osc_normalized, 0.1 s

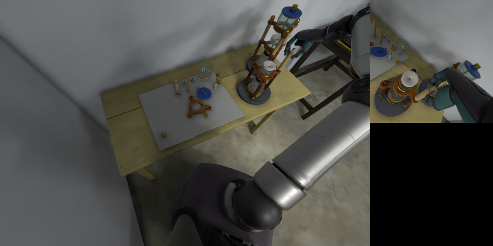R 734 -64 264, 1 6 -100, 57 82 6, 14, tips 14 33 124, 24 64 126, 6 60 125, -10 43 56, -22 42 51. Camera 2 175 749, 42 16 -89, 36 -93 0

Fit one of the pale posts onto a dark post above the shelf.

[0.000, 0.001, 0.030, 0.000, 0.000, 0.000, 0.43, -0.001, -0.030, 0.000, -0.002, 0.026, 0.001, 0.000, 0.030, 0.001, 0.002, -0.009, 0.018, 0.000, 0.000, 0.000]
